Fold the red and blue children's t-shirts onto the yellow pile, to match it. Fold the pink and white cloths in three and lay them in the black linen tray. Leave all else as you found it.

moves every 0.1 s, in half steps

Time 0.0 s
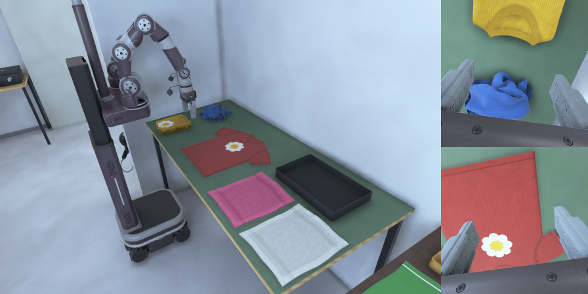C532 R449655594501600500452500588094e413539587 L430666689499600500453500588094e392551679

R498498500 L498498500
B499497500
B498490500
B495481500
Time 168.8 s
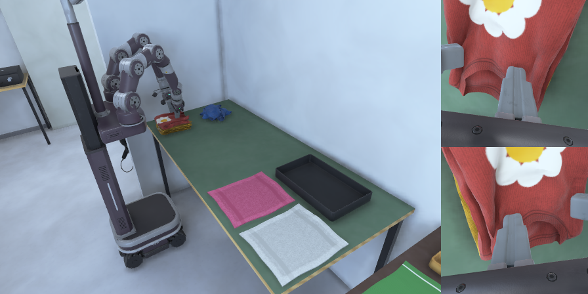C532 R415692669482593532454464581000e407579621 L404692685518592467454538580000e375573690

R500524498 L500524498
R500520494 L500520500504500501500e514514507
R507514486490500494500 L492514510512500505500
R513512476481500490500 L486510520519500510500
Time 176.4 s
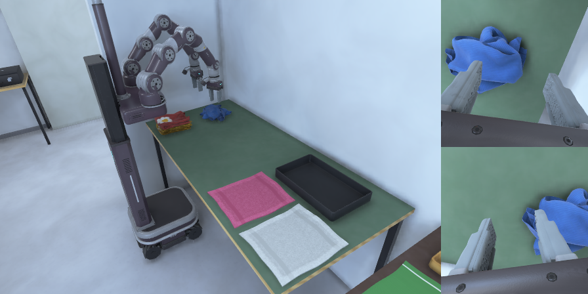C532 R482669669499600500420500560050e449561634 L450663711500600500451500587091e412550693

R501510504508506506500 L501502498
R501514504513506509500 L503504495
R503516505516508513500 L502504493
R503518505516512515500 L504502493
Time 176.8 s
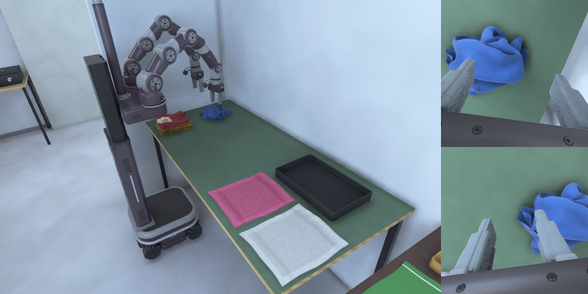C532 R482672671493599508423489563050e453564633 L451664711500600500451500587094e413551693

R503520505518512516500 L505504495
R502520508518512516500 L505504495
R504520507518512514500 L505504495
R503520505518512514500 L504504493
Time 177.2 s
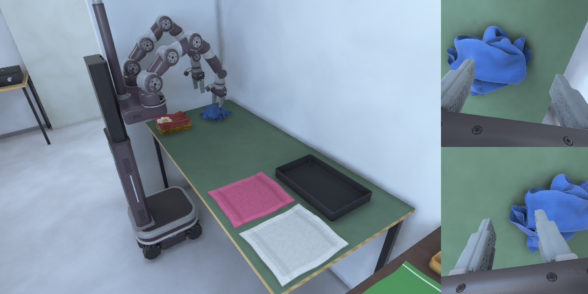C532 R483677672482596522432472567050e459569630 L452666710500600500451500587094e414552693

R504518507518512514500 L504504493
R502518508518512514500 L505504495
R504518507518512514500 L503504495
R504518507518512516500 L503504495
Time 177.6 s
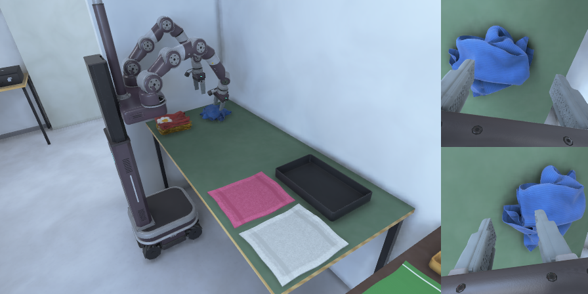C532 R484682674474590536442456568050e464576628 L453667709499600500451500587094e415553693

R506518507518512516500 L505504495
R504518507518512514500 L505504495
R504518507518512514500 L505504495
R503518505518512514500 L504504493500498498500
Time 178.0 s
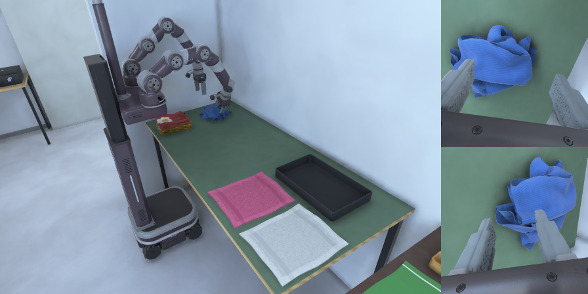C532 R486686676468580550454441566050e469584625 L455668708500600500451500587094e416554692

R505514505517512512500 L502504493
R503512505515510511500 L501502496
R501508504510506508500 L501500498
R499504502505504505500 L500500498
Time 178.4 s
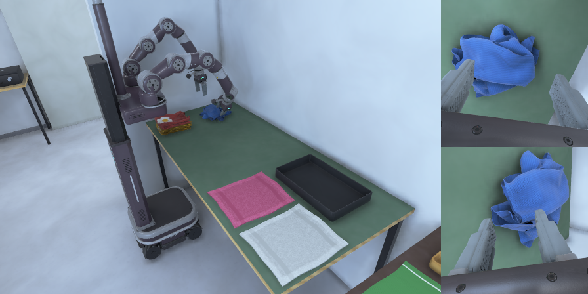C532 R487689677465572561464430562050e472591622 L456669707500600500451500587094e417555692

hold
R498500499
hold
hold
R498498500498504500486 L496498499500500500466
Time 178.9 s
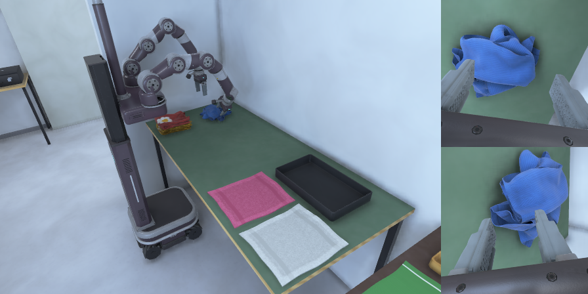C532 R487690677466571561465430562050e472592622 L456669707500600500450500587094e417555692

R498498500497508503500 L489496497
R499498502493514506500 L478492495
R501500504489520507500 L472490495
R501500506485524508500 L467490494
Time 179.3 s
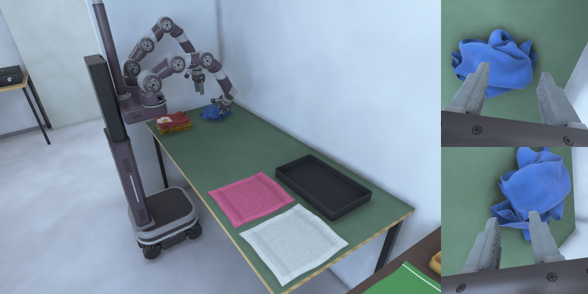C532 R487690678469573561475432568036e471591623 L452668706500600500450500587060e415553691

R501500506484528508500 L463490493
R499500504484530510500 L463490493
R499500504484530510500 L465490492
R501500504484530508500 L467490492
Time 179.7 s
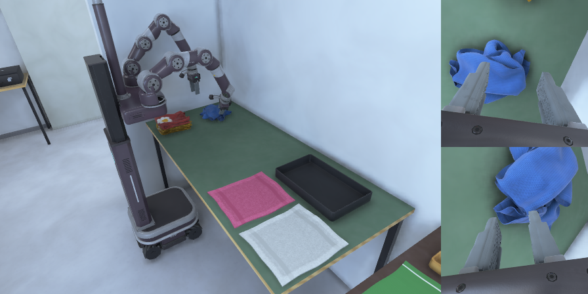C532 R488690680476578558496440580036e469587625 L445666705500600500451500587060e411549691

R501500504484530508500 L467490492
R501502504484530510500 L467492494
R501502504484530510500 L467492494
R499502502484530510500 L471492491
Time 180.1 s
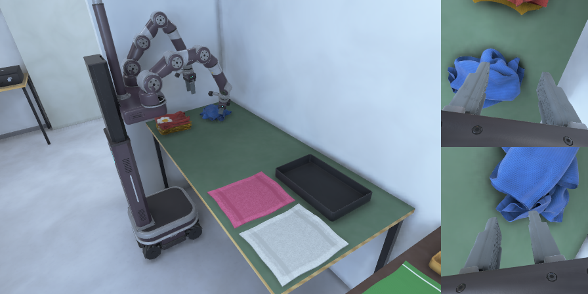C532 R488691681483583552520451585036e467585628 L438665703500600500450500587060e407545690

R499500502484530510500 L473494490502502500500
R499500504484530508500 L473494490
R499502502484530508500 L475494492
R499502502484530510500 L475496492
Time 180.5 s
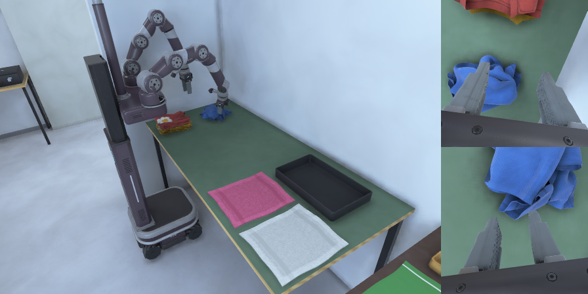C532 R488692681488588545542463583036e465583631 L432664701501600501451500587060e404543689

R499502502484530510500 L479496491
R496502501484530510500 L481498490
R496502501484530510500 L481498490
R498506500482530511500 L481498490
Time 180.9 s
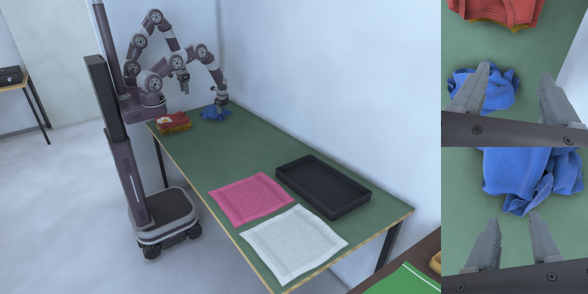C532 R488693682490592537563477574036e463583635 L428663700501600501451500587060e402541688

R496512501482530511500 L483498490
R496518501484530508500 L483498490
R497522503484530508500 L485498491
R496524501486528510500 L488498493
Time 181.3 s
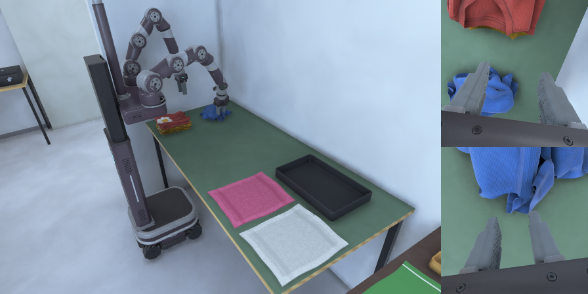C532 R487697683489596526579492560036e462587638 L425663698501600501451500587060e401540687

R498520500487524507500 L490500492
R496514499491516504500 L492500494
R498508499497510503500
hold
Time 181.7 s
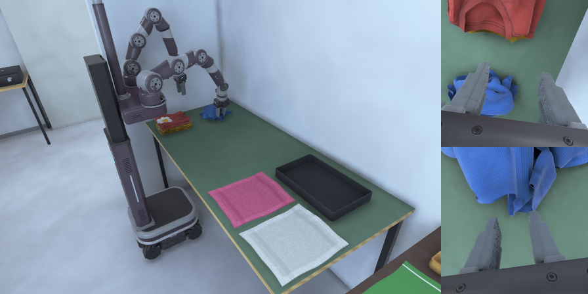C532 R487700683488597521587500550036e462591640 L423663697501600501451500587060e401540687

R498498499500502500500
hold
L498498499
R500498500500500500496
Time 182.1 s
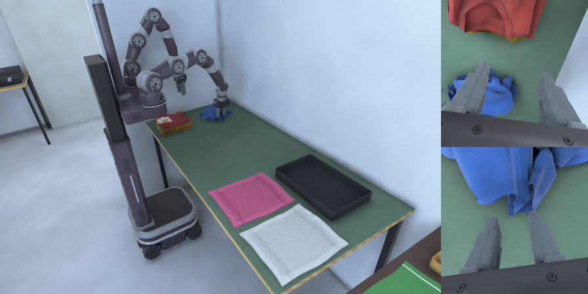C532 R487700683488597521587500549036e462591640 L423663697501600501451500587060e401540687

R498500500
R496504499
R494508500500498500500
R492512502
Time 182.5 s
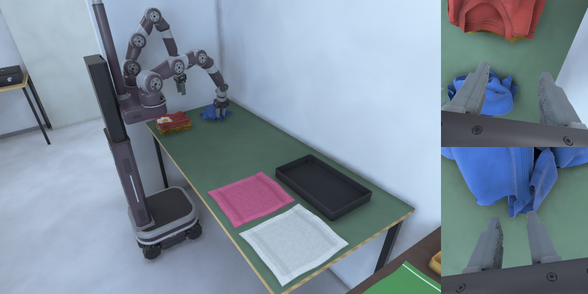C532 R487702683488597521587500549032e462592640 L423663697500600501451500587060e401540687

R493516504
R493520504
R495520505
R495520503
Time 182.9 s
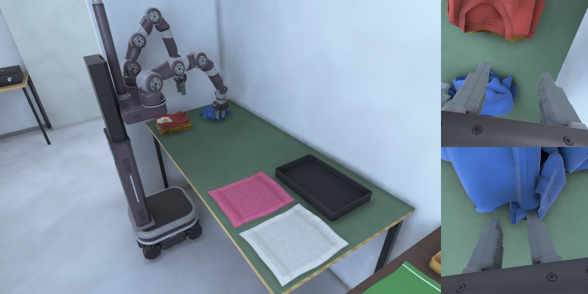C532 R485706684488597521587500550032e461596641 L423663697501600501451500587060e401540687

R497516503
R497516503
R497510503
R498504500
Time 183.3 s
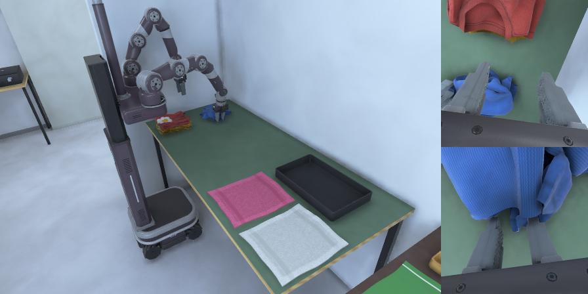C532 R485710686488597521587500550032e461600642 L423663697500600501451500587060e401540687

R498502499
hold
hold
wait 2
R500502498
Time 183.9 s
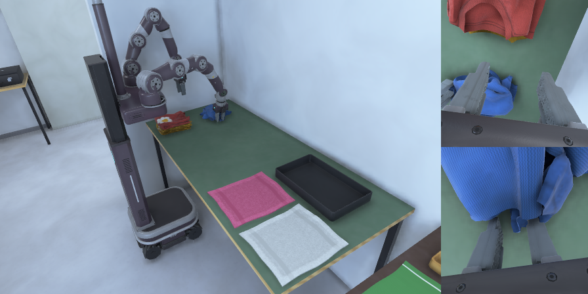C532 R485710686488597521587500550032e461600642 L423663697500600501451500587060e401540687

R500504498
hold
R500502498
R498504499
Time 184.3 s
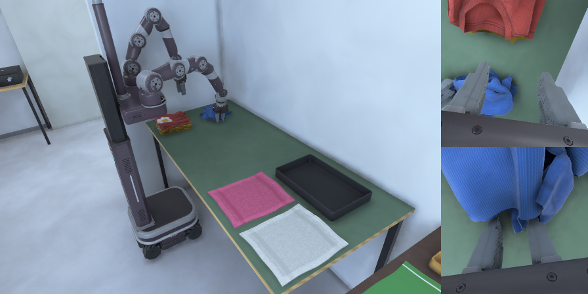C532 R485711685488597521587500550032e461601642 L423663697500600501451500587060e401540687

R498504499
R498504499
hold
hold
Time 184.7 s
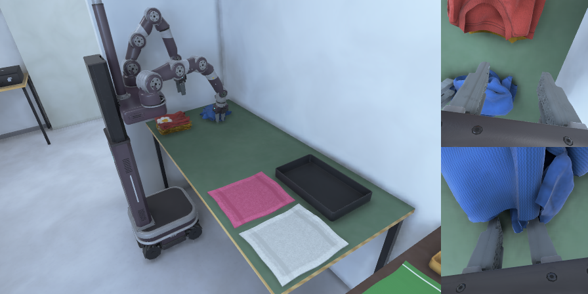C532 R485712685488597521587499549031e461601642 L423663697501600501451500587060e401540687

hold
hold
R498504499498500500468
hold
hold
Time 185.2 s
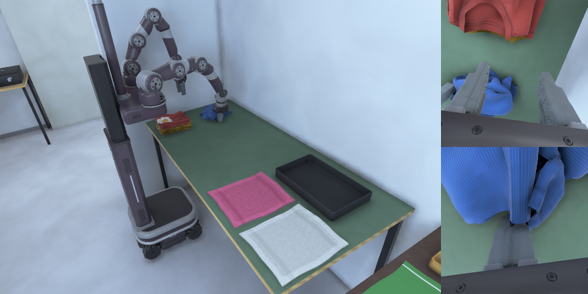C532 R485712686489597521587499549003e461602642 L423663697500600501451500587060e401540687

hold
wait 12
R500494494
R501486487500500502500
R505472480
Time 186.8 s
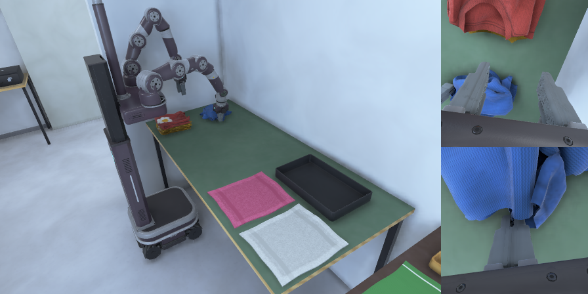C532 R485710685488597521587500549003e462600642 L423663697500600501451500587060e401540687

R510456473500498500500
R511444470498490499500
R509440471495480495500
R508438473490472494500
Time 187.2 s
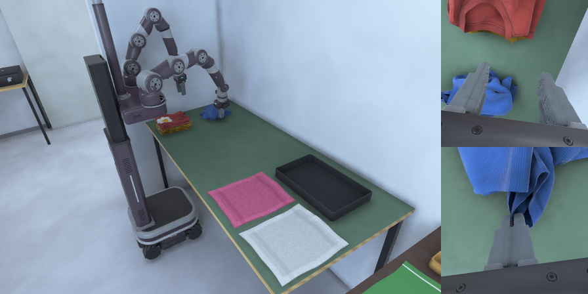C532 R488700679489598519583499556003e463589638 L423663697500600501451500587060e401540687

R506438476490468492500
R507438478489468490500
R507438478489468490500
R505438478489466490500
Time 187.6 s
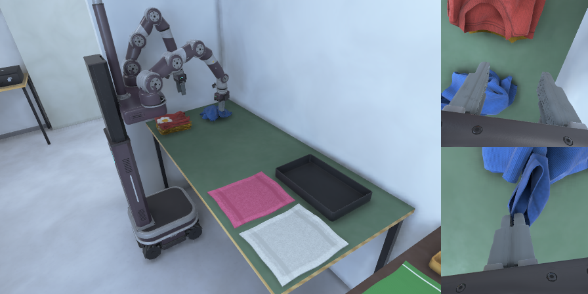C532 R490686674492599510568498574003e460578637 L423663697500600501451500587060e401540687

R505438480489466490500
R508438482489466490500
R506440482491466490500
R506442482493468489500
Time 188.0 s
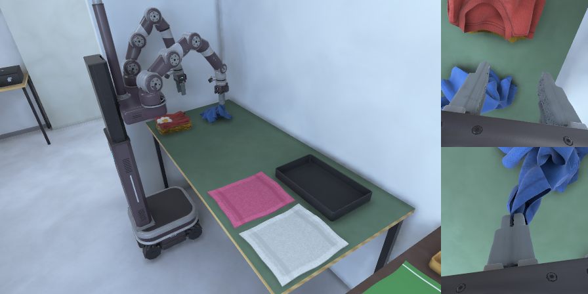C532 R491673670499600502547499588003e456568635 L423663697500600501451500587060e401540687

R508442482497468486500
R508444482499468486500
R506444482499468486500
R506444482499468486500
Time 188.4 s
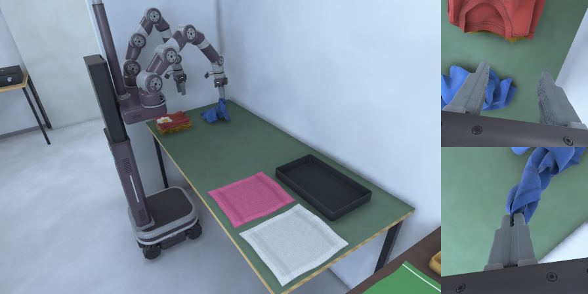C532 R493661666509600501524497597003e451557630 L423663697500600501451500587060e401540687

R508446483500470485500
R508446483500470485500
R506446484500468484500
R504448484500468485500
